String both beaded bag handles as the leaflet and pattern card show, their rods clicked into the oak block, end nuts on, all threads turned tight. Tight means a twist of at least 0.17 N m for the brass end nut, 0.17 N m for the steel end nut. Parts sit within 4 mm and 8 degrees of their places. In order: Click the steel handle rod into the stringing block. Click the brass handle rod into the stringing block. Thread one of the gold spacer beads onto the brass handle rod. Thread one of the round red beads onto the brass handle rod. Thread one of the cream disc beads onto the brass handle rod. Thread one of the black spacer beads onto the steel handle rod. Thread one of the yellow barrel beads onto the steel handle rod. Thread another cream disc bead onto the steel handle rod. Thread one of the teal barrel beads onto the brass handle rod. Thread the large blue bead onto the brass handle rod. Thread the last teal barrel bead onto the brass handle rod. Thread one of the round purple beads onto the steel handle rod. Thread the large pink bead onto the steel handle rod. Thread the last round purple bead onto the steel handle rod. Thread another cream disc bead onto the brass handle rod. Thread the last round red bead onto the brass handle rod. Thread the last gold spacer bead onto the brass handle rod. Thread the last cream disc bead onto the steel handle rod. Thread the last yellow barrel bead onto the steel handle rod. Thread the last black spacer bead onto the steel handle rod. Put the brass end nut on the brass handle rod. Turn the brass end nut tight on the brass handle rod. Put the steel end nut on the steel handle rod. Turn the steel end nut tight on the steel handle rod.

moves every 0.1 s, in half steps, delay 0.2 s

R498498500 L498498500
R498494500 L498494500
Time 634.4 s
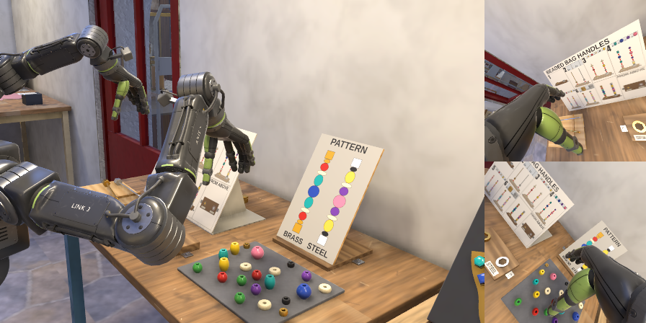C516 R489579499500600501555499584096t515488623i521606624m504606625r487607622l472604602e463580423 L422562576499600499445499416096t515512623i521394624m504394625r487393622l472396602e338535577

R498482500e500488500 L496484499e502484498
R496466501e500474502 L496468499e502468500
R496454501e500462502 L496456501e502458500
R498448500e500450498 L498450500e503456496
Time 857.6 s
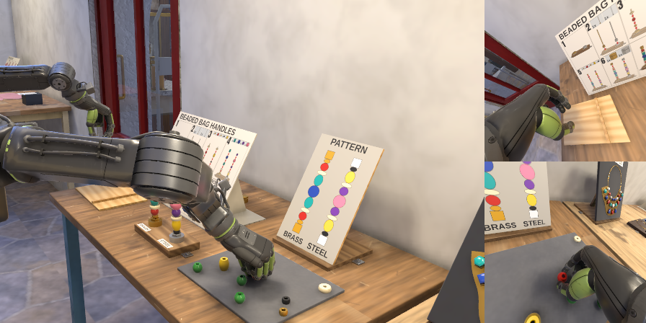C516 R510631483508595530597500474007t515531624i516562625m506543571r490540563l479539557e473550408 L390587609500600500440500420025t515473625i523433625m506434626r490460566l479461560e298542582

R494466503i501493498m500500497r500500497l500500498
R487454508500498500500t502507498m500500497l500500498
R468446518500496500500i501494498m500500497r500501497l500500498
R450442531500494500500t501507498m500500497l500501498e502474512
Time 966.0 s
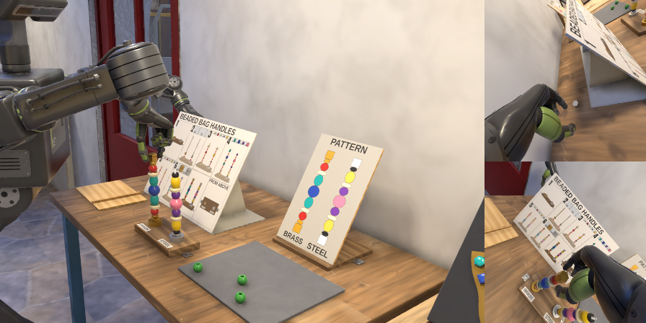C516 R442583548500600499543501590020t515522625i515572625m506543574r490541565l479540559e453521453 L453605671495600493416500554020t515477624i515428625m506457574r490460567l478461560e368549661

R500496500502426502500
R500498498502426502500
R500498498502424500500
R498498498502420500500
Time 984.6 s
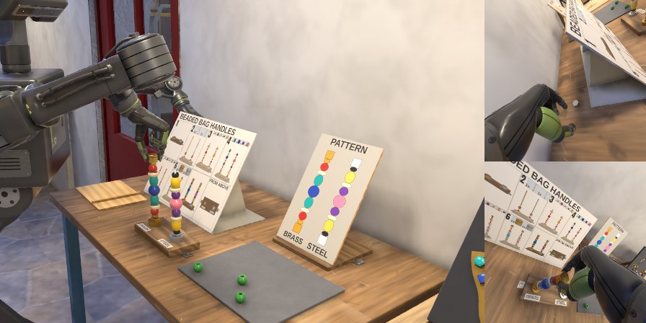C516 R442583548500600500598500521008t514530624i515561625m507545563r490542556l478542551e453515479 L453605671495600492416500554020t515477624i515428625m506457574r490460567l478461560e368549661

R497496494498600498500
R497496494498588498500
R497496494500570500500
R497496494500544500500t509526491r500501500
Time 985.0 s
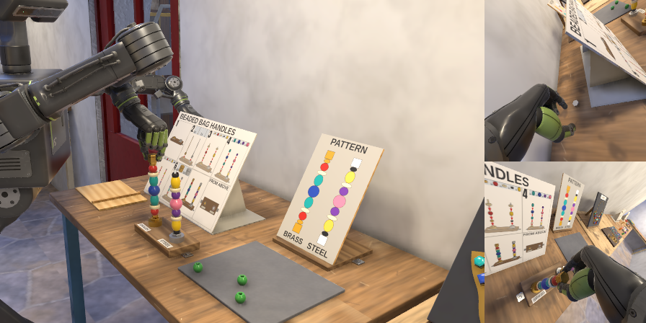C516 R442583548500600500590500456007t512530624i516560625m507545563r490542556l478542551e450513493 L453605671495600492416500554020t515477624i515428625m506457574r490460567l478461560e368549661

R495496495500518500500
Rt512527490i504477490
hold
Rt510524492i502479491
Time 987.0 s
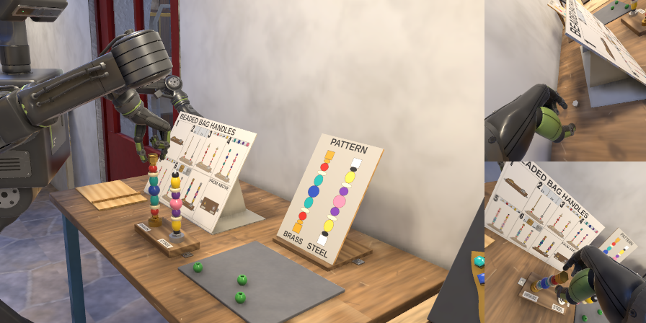C516 R442583548500600500582500557020t514522624i515572626m507543574r490540566l479539559e454516465 L453605671495600493416500554020t515477624i515428625m506457574r490460567l478461560e368549661

hold
hold
hold
R499500496
hold
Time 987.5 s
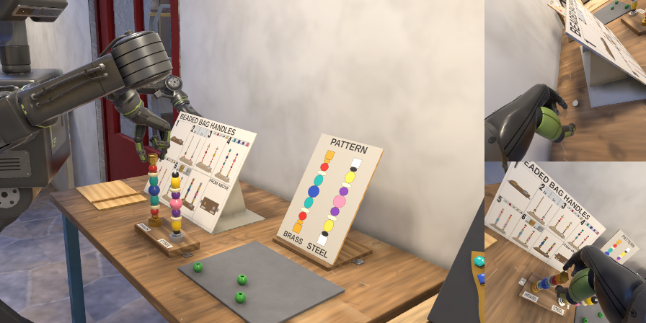C516 R442583548500600500582500557020t514522624i515572626m507543574r490540566l479539559e454517465 L453605671495600493416500554020t515477624i515428625m506457574r490460567l478461560e368549661

R497498496
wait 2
Rt501505500i500494500
hold
Rt500505500i500494500
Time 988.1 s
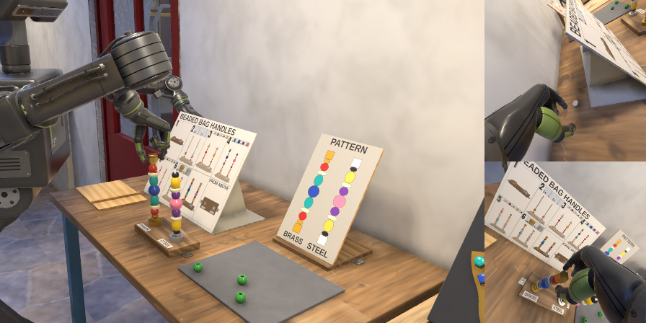C516 R442583548500600500582500557020t514522624i515571626m507543574r490540566l479539559e454517465 L453605671495600493416500554020t515477624i515428625m506457574r490460567l478461560e368549661

Rt500504500i500493500
Rt500504500i500494500
Rt500504500i501493500
Rt501508498i502489497r500500499
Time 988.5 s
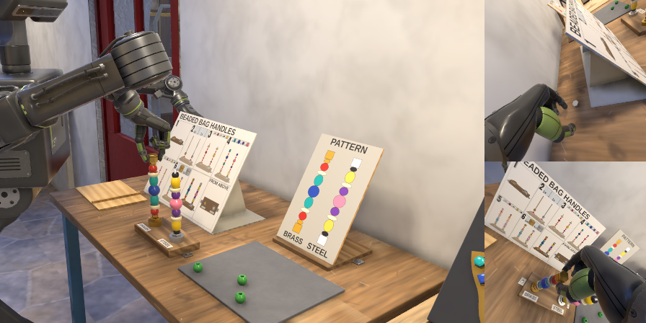C516 R442583548500600500582500557010t515528624i515564626m507543574r490540566l479539559e454517465 L453605671495600493416500554020t515477624i515428625m506457574r490460567l478461560e368549661

Rt502521493i504477491m500500497r500500497l500500498
Rt503532486i506467483
Rt504533485i507466482m500500497r500500497l501500497
R498498498500506500500t504535485i507465482m500500497r500500497
R497498496500528500500m500500497r500500497l501501497
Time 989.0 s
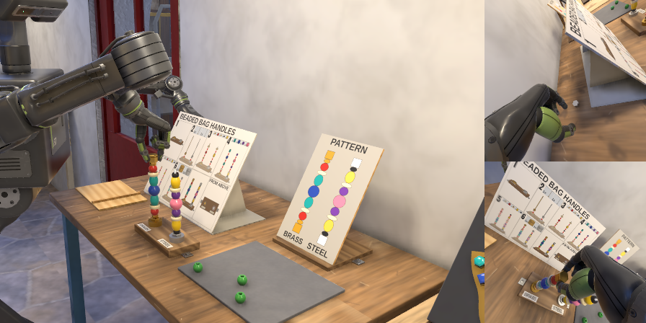C516 R442583548500600500582500557007t515530624i516561626m507543572r490540564l479539558e454517465 L453605671495600493416500554020t515477624i515428625m506457574r490460567l478461560e368549661

R497498496500552500500m500500497r500500497
R497498496498574500500m500500497r500500497l500500498e490474580
R497496494498588500500t508535484m500500497l500500498
R499496492498592498500t511534485m500500497r500501497l500500498
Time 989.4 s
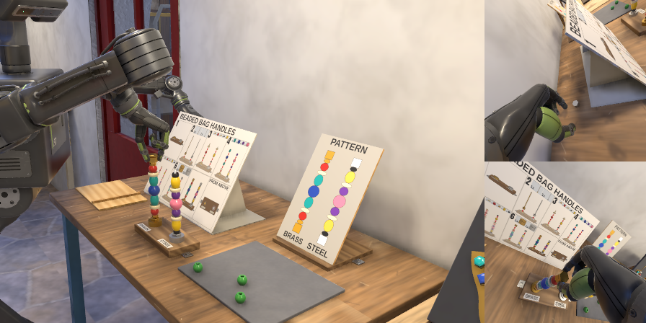C516 R442583548500600500592500539006t512530624i516560626m507544568r490540560l479540555e453515471 L453605671495600493416500554020t515477624i515428625m506457574r490460567l478461560e368549661

R497496490498588498500t514534485m500500497l500501498e482490577
R497496490498576500500t517534485m500501498
R495496493498556500500m500501498r499501499l500501499
R495496493498530500500
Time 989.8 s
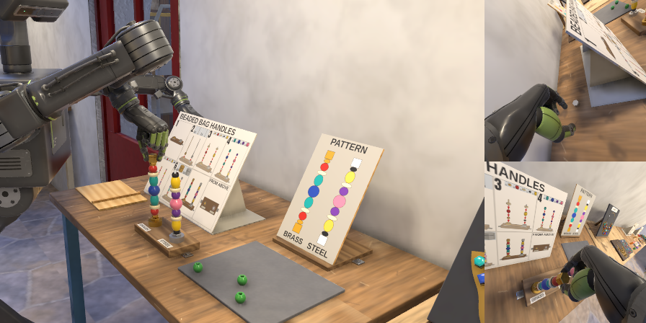C516 R443583548500600501597500475005t506531623i517559626m507544565r491541557l479540552e450511489 L453605671495600492416500554020t515477624i515428625m506457574r490460567l478461560e368549661

Rt519535484i505468483r499502499l500501499
hold
Rt521535484
Rt515524492i502478490
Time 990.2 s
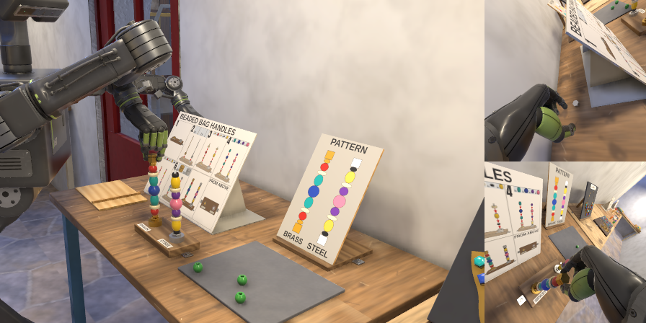C516 R443583548500600500587500451005t505531623i518559626m507545563r490543556l478542551e449512494 L453605671495600492416500554020t515477624i515428625m506457574r490460567l478461560e368549661

Rt504506499i500494498
Rt499498500i499501500r500499500
Rt499496500i498503500
Rt501494500i499506500m500500501r500499501l500499501
Rt505491501i498511499m500499506r500499504
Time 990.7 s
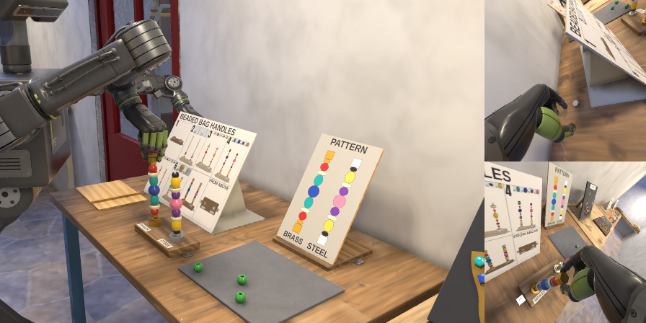C516 R442583547500600500587500450009t505529623i518562626m507545563r490542556l478542551e449512494 L453605671495600493416500554020t515477624i515428625m506457574r490460567l478461560e368549661

Rt507494501m500498507l500499504
Rt507498500i498505499m500499507r500499507
Rm499500506r500499505l501499506
Ri499499500r500499504
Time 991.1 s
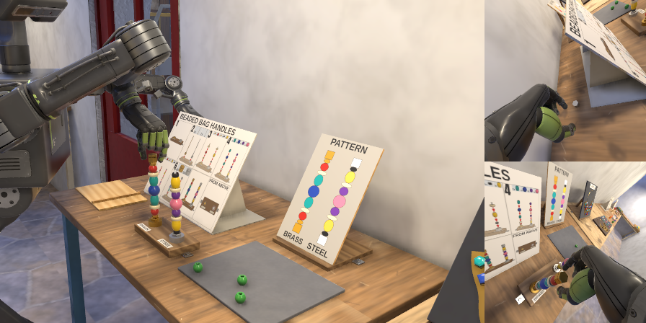C516 R442583547500600500587500450021t512522624i516572625m507543570r490541561l478540554e449512494 L453605671495600493416500554020t515477624i515428625m506457574r490460567l478461560e368549661

Rt502500500r500500502l501499504
Rr500500502
Rt501500501
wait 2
R498490498 L503500496502502500500
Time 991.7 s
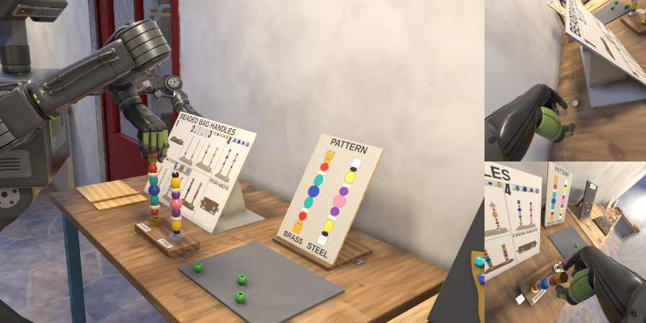C516 R442583547500600500587500450020t515522624i515572625m506543573r490540566l479539559e449512494 L453605671495600493416500554020t515477624i515428625m506457574r490460567l478461560e368549661

R499482496 L507506493502506500500
R505470489 L515516488502510498500
R512460480502498500500e486464472 L522524485503512496500
R527458458500496500500e483454446 L526528484505514495500
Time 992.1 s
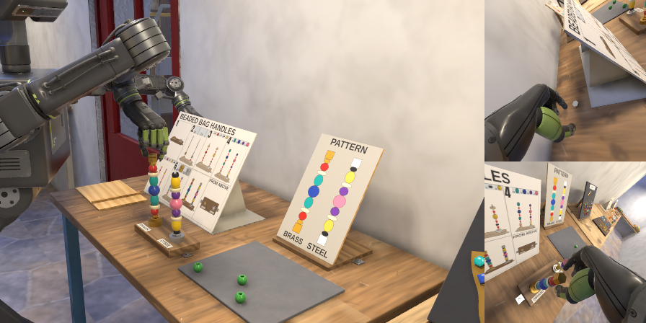C516 R442581547500600500587500450020t515522625i515572625m506543573r490540566l479539559e449511493 L454606670495600493418500557020t515477624i515428625m506457574r490460567l478461560e370549661

R542458438500494500500e493470420 L526528484505516495500
R551460427500492500500e497482404 L526528484504516497500
R556460420500492500500e483474399 L528528484504516497500
R558460418500494500500e476480398 L528528482505516495500
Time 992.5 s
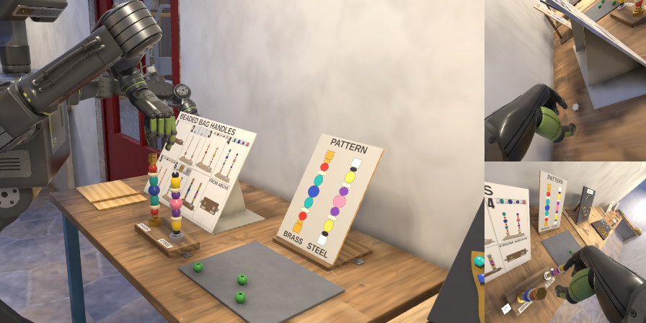C516 R451571535500600500589500454020t515522625i515572625m506543573r490540566l479539559e446503475 L461614667498600497425500567020t515477624i515428625m506457574r490460567l478461560e379551660

R556460420500494500500e481498400 L524528485505514495500
R556462420500492500500e481512404 L522528487503512496500
R556462420500492498500e478516408 L524524487504510497500
R558460418500492498500e475520415 L520520485504506497500
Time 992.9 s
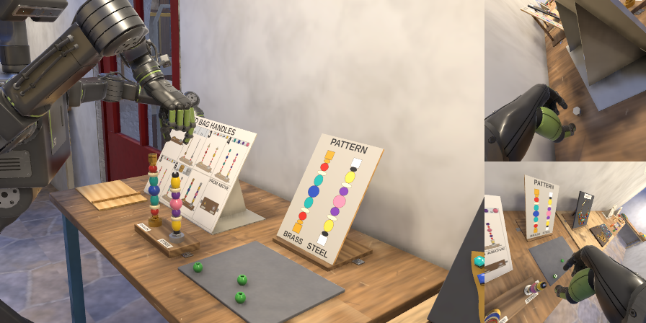C516 R463563520499600500591501458020t515522625i515572625m506543573r490540566l479539559e443501457 L467620664500600500433500574020t515477624i515428625m506457574r490460567l478461560e385553658

R558460420500492500500e474522423 L515518488
R556462420500492500500 L507512491500502500500
R556462420500492498500 L505506493
R556460420500492498500
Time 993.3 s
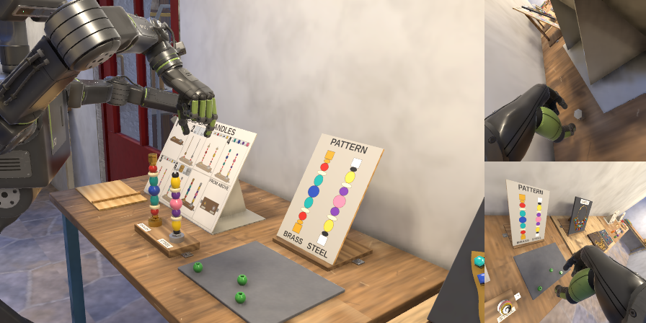C516 R476555502499600500593501464020t515522625i515572625m506543573r490540566l479539559e437505437 L471625662501600501436500577020t515477624i515428625m506457574r490460567l478461560e390556657

R558460418500494498500
R558460420500494498500e477516465
R556462420500492498500e484518472
R554462422500492500500
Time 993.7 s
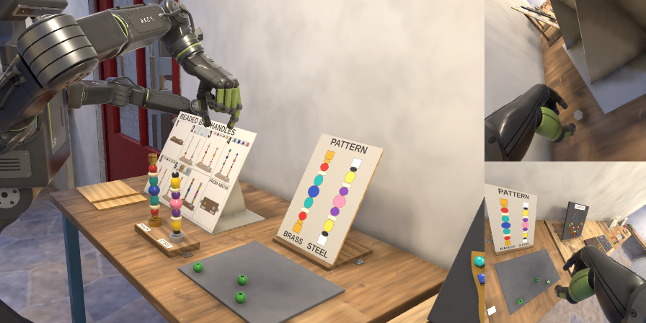C516 R490546484500600500595500469020t515522625i515572625m506543573r490540566l479539559e432511425 L472626662501600501436500577020t515477624i515428625m506457574r490460567l478461560e392557656

R551466427500494500500
R537474447500494498500
R522484465
R510490483
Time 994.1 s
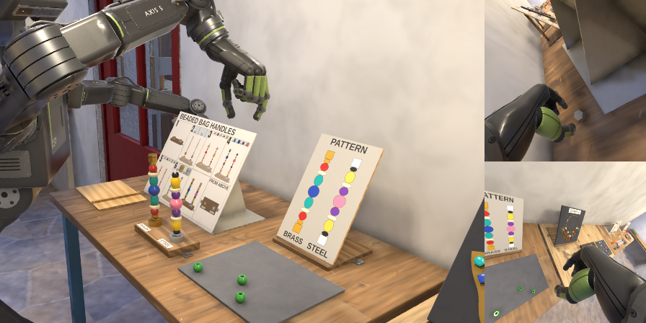C516 R502539468499600500597501475020t515522625i515572625m506543573r490540566l479539559e429515420 L472626662501600501436500577020t515477624i515428625m506457574r490460567l478461560e392557656

hold
hold
hold
hold
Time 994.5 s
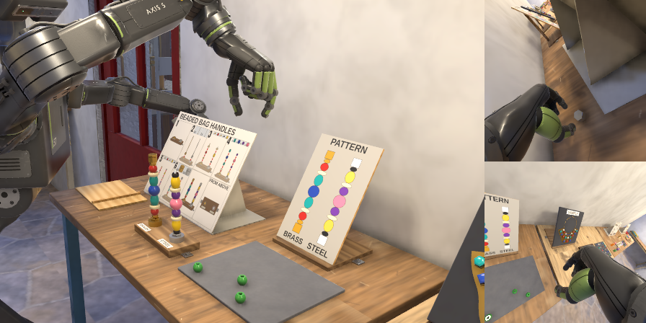C516 R504537465500600500597500476020t515522625i515572625m506543573r490540566l479539559e429515419 L472626662501600501436500577020t515477624i515428625m506457574r490460567l478461560e392557656

hold
hold
R496498501
hold
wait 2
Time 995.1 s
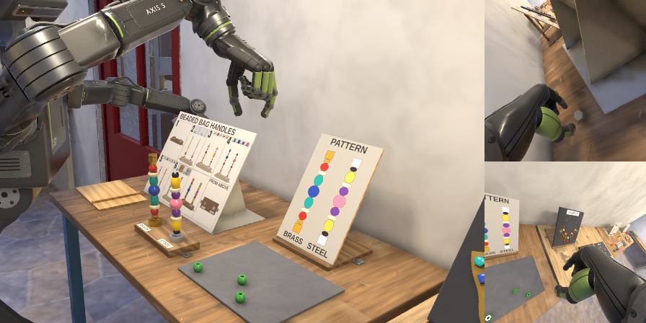C516 R504537465500600500597500476020t515522625i515572625m506543573r490540566l479539559e429515419 L472626662501600501436500577020t515477624i515428625m506457574r490460567l478461560e392557656

L496502497500496500500
L493508493500494500500
L489516491500492500500
L487524490500490500500
L489526491
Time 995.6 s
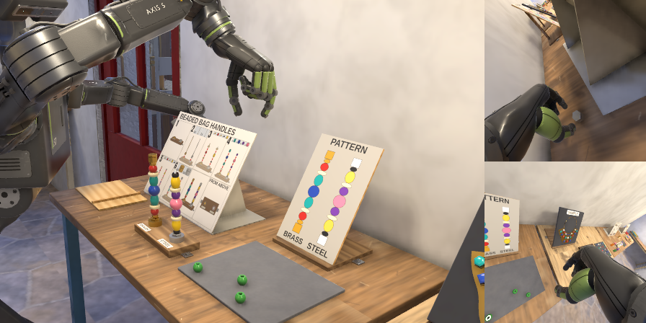C516 R504537465500600500597500476020t515522625i515572625m506543573r490540566l479539559e429515419 L471627661501600501434500575020t515477624i515428625m506457574r490460567l478461560e391557656

L493522495
L497514496
L500506498
hold
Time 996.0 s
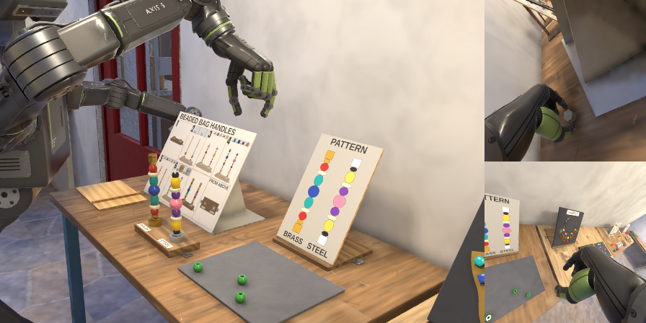C516 R504537465500600500597500476020t515522625i515572625m506543573r490540566l479539559e429515419 L469633659501600501431500572020t515477624i515428625m506457574r490460567l478461560e388558657

hold
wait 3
L500496500
hold
hold
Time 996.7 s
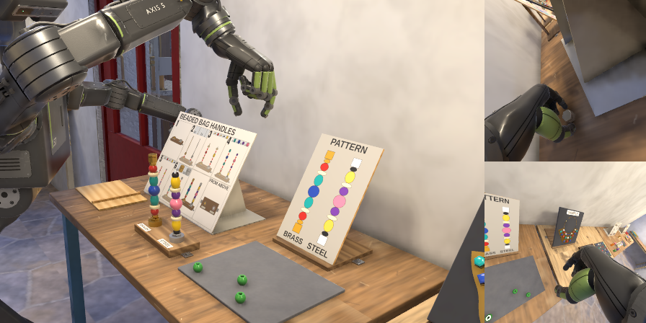C516 R504537465500600500597500476020t515522625i515572625m506543573r490540566l479539559e429515419 L469634659501600501431500572020t515477624i515428625m506457574r490460567l478461560e389559657

L498496498
hold
Lt500495500i500504500
hold
Lt500495500
Lt500496500i500504500
